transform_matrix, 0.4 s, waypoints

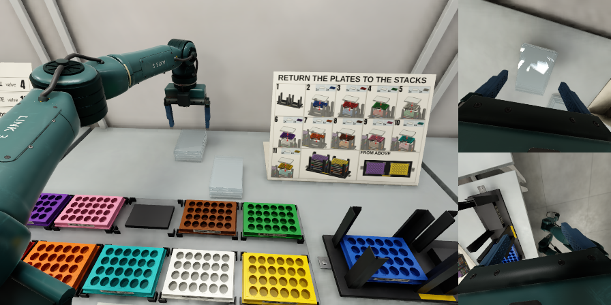R 287 -364 172, 0 1 -100, -95 -31 0, 104. L 620 356 94, -2 1 -100, 31 -95 -2, 104. Base. Head 21 39. Camera 110 30 446, 73 27 -62, 35 -94 0
right matrix: 0.310 -0.951 -0.002 0.287 -0.951 -0.310 0.009 -0.364 -0.009 -0.001 -1.000 0.172; gripper: 0.104
left matrix: 0.949 0.313 -0.019 0.620 0.314 -0.950 0.010 0.356 -0.015 -0.015 -1.000 0.094; gripper: 0.104
base: 0.000 0.000 0.000
head: 0.359 0.673

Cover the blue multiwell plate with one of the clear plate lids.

left matrix: 0.949 0.314 -0.019 0.613 0.314 -0.949 0.010 0.353 -0.015 -0.015 -1.000 0.043
